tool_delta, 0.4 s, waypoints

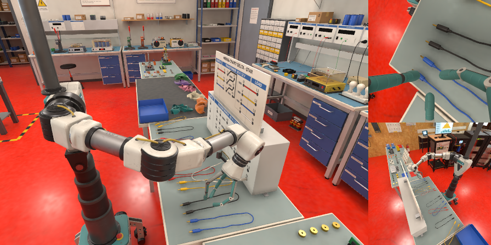R 104 694 609, -49 87 -10, 85 50 17, 35, tips 0 -24 199, 21 12 200, -20 12 199. Base. Camera 1619, -1 48 88, 100 1 0

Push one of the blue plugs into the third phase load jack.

R499491552510501502489t500505499i492496498m507495498 B500500500
